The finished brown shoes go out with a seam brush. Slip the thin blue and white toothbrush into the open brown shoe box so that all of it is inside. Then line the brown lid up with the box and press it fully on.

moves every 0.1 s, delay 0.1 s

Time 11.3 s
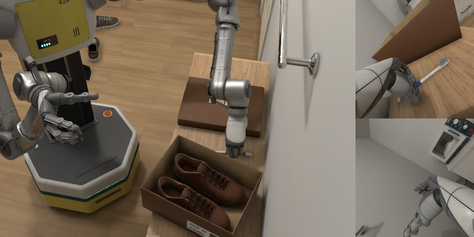C549 R448674398597483483482497402104t509490633i525612635m507613635r489613631e368763445 L552784450510599496512503599004t517464622i519434623m507453580r489457571e541688551

Lt501496500i500504500
Lt500498499i500503499
L499501501t501491497i502509496m500500497r500500498
Lt501486494i503515492r500500497
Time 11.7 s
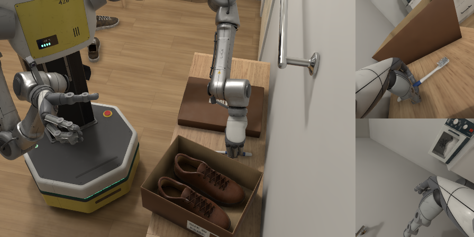C549 R448674398597483483482497402104t509490633i525612635m507613635r489613631e368763445 L552784450510599496512503599001t518461622i519436623m507453580r489457571e541688551

Lt501484494i503516492m500500496r500500497
Lt501484493m500500497r500500497
Lt501484494m500500497r500500497
L499501501t501484494m500500497r500500497
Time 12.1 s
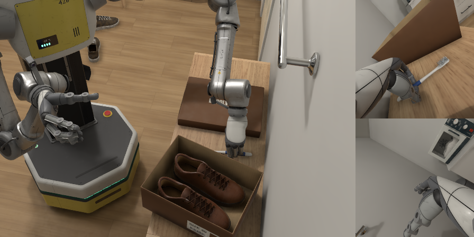C549 R448674398597483483482497402104t509490633i525612635m507613635r489613631e368763445 L552784450510599496512503599000t518460622i519437623m507453576r489456567e541688551

L499502501t501484494m500500497r500499497
Lt501484493m500500497r500499497
Lt501484493m500500497r500499497
Lt501484494m500500497r500499497
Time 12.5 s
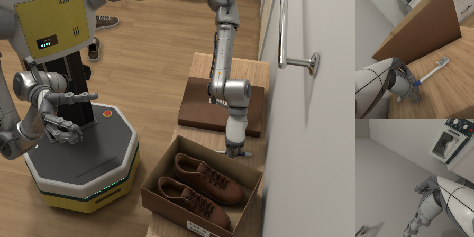C549 R447674398597483483482497402104t509490633i525612635m507613635r489613631e368763445 L552784450510599496512503599000t518460622i519437623m507453572r489455563e541688551

Lt501484494m500500497
Lt501484494m500499498r500499499
Lt501484494r500499499
Lt501484494m500498499
Lt501484494m500499499
L499498500t501484494
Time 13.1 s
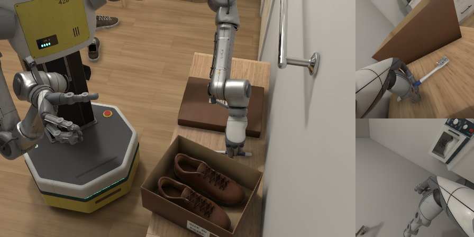C549 R448674398597483483482497402104t509490633i525612635m507613635r489613631e368763445 L552784450510599496512503599000t518460622i519437623m507451568r489454560e541688551

L499496500t501484493
L498492500t501484493
L498485501t501484493
L498478501t500489496i502511495
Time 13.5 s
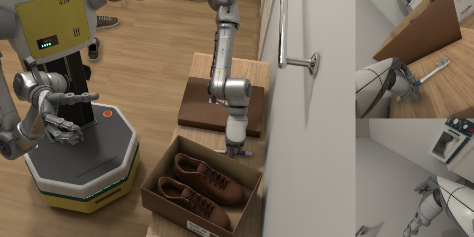C549 R448674398597483483482497402104t509490633i525612635m507613635r489613631e368763445 L552782450510599496512502599000t518460622i519437623m507451568r489454560e541687551

L498468500500499500500t499494498i501507498r500499500
L498459499500497500500t499494497i501507497
L496453497500491500500t500493497
L494454497500484500500t500491496i502509495
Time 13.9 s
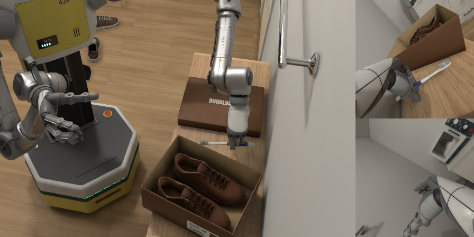C549 R448674398597483483482497402104t509490633i525612635m507613635r489613631e368763445 L552768450510599496508503600000t518460622i519437623m507451568r489453560e541679554

L493455496500481500500t500489496i502511495
L492456494500481500500t500487495i502512494
L489461491500482500500t501486494i503514493e499489492
Re500500500 L485468488500482500500t501484493i503515492
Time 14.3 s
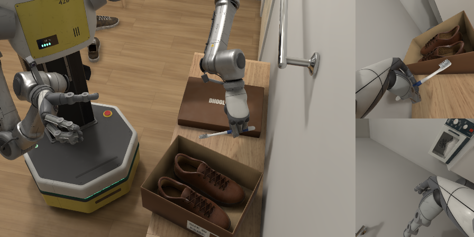C549 R448674398597483483482497402104t509490633i525612635m507613635r489613631e368763445 L549749448511599499481503598000t518460622i519437623m507451568r489453560e541675559

L480476485501482500500t501484493
L476482481501482500500t501483493i502516491
L471492478501482500500t501483493
L468497474500481499500t501483493
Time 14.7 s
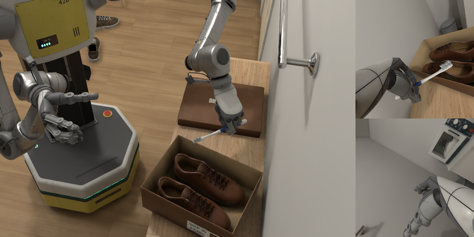C549 R448674398597483483482497402104t509490633i525612635m507613635r489613631e368763445 L541740441510599502455502589000t518460622i520438623m507451568r489453560e541672551

L464501472500481499500t501484493
L462502471501482499500t501484493
L462503471501482500500t501484493
L463503471501482500500t501484493e481508442
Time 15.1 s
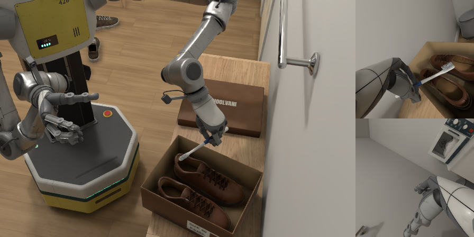C549 R448674398597483483482497402104t509490633i525612635m507613635r489613631e368763445 L527740429509599505432503574000t518459622i520437623m507451568r489453560e538677531

L464504472501482499500t501484493
L467502474500484499500t501484493
L473502480500487500500t501484493
L481501487500491500500t501484493
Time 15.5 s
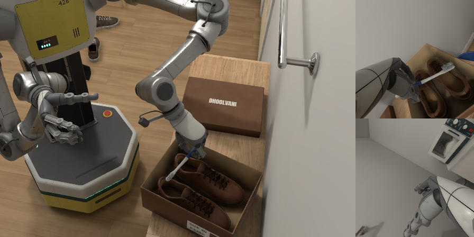C549 R447674398597483483482497402104t509490633i525612635m507613635r489613631e369763444 L513742418507599507416503554000t518459622i520437623m507451568r489453560e530681510

L490501494t501484493
L497500498500499499500t501484493
Lt501489496i501512494
L499499501t500493498i500507497
